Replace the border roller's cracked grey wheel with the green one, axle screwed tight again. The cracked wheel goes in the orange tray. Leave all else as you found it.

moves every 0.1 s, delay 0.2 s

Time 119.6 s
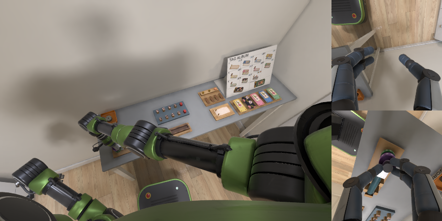C559 R425710315500600500421501561013t500485645i512514646m488515646e482617292 L363696268500600500400500491050t500534645i512467647m488467647e454657227

R502498498500508501500t500516493i500489496m500485494
R502498498500516500500
R502499498500526500500
R502499499500533500500i500488495
R502499498500537500500
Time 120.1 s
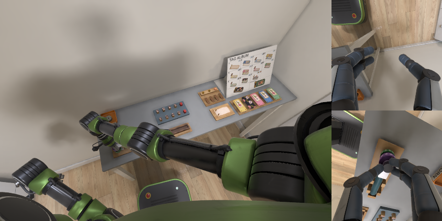C559 R425710315500600500428500570011t500486644i512513646m488515646e484620291 L363696268500600500400500491050t500534645i512467647m488467647e454657227

R502498498500536500500t500517492m500483493
R502498498500530500500t500516493m500484494
R502499498500523500500
R502499499500514501500t500518491i500486494m500482492
Rt500520490i500485493m500479490
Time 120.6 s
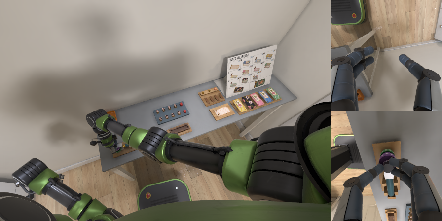C559 R425709315500600500468500595011t500486644i512513646m488515647e491628291 L363696268500600500400500491050t500534645i512467647m488467647e454657227

Rt500522489i500483492m500476489
R502500499499501500500
hold
hold
R502499498
